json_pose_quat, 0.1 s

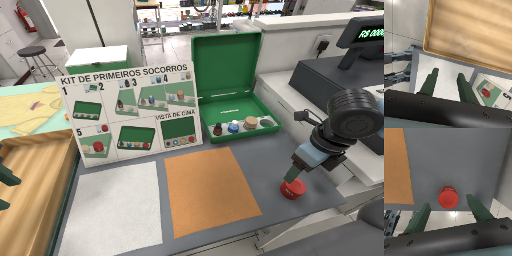R 346 -368 896, 0 0 -100, 22 -97 1, 77. L 427 298 980, 0 0 -100, 100 1 0, 40. Base. Head -15 45. Camera 197 -21 1300, 68 -18 -71, -26 -97 0
{"right": {"position": [0.346, -0.368, 0.896], "rotation": [0.002, 0.994, 0.112, 0.001], "gripper": 0.077}, "left": {"position": [0.427, 0.298, 0.980], "rotation": [0.000, -0.703, -0.711, 0.001], "gripper": 0.040}, "base": [0.000, 0.000, 0.000], "head": [-0.263, 0.787]}

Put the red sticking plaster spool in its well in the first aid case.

{"right": {"position": [0.332, -0.367, 0.895], "rotation": [0.003, 0.993, 0.117, -0.002]}}
